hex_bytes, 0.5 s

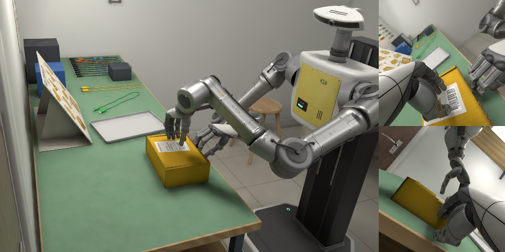R 101 673 1152, -61 75 -24, -70 -66 -28, 32, tips 15 27 134, 25 73 135, 7 78 136, -11 75 132. L 6 604 1114, 1 100 0, 45 0 -90, 32, tips 15 -26 134, 25 -74 135, 6 -75 135, -11 -75 131. Base. Camera 1510, 3 44 90, 100 -7 0

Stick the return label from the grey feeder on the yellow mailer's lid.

7F6800801800800800B548008008008008008008037D97F38008008005E97598F1800800800B1B800800800800800800800800800800800800800800800
